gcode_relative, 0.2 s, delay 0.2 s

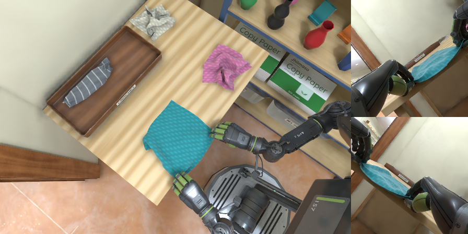R 426 -99 14, 69 16 -71, 69 16 70, 0, tips 16 42 123, 21 55 125, 4 51 125, -12 48 121, -27 50 110. L 432 100 18, 68 -15 -72, -70 17 -69, 0, tips 16 -42 122, 21 -57 125, 4 -58 124, -13 -54 122, -28 -56 109. Base. Camera 456 127 933, 14 -21 -97, -81 -59 1

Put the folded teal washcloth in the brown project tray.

T1 G91 G1 X3.0 Y-0.1 Z11.0 A-0.2 B0.3 C0.0 S0.0
T2 G91 G1 X2.0 Y0.1 Z10.7 A0.1 B0.7 C0.0 S0.0
